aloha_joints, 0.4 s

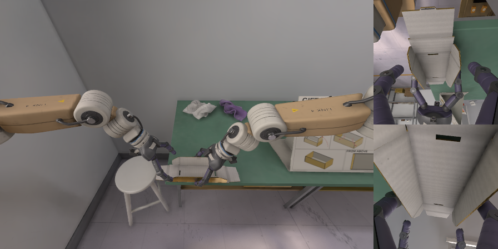R joints 108 22 -115 107 -37 4 -5, 407 -36 21, 10 50 -86, -99 1 -11, 89, tips 0 -54 146, 0 52 146. L joints 102 32 -100 103 -48 16 -12, 407 62 57, -1 -57 -82, 100 -1 0, 100, tips 0 58 146, 0 -58 146. Torso joints 384. Base. Camera 122 1 466, 79 1 -61, 1 -100 0
[1.788, 0.550, -1.754, 1.804, -0.845, 0.272, -0.215, 0.79, 0.000, 0.058, 0.146, 0.000, -0.058, 0.146, 1.892, 0.386, -2.009, 1.863, -0.642, 0.069, -0.086, 0.71, 0.000, -0.054, 0.146, 0.000, 0.052, 0.146, 0.384, 0.000, 0.000, 0.000]

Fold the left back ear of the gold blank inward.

[1.788, 0.550, -1.754, 1.804, -0.845, 0.272, -0.215, 0.79, 0.000, 0.059, 0.147, 0.000, -0.059, 0.147, 1.892, 0.386, -2.009, 1.863, -0.642, 0.069, -0.086, 0.60, 0.000, -0.053, 0.146, 0.000, 0.049, 0.147, 0.384, 0.000, 0.000, 0.000]
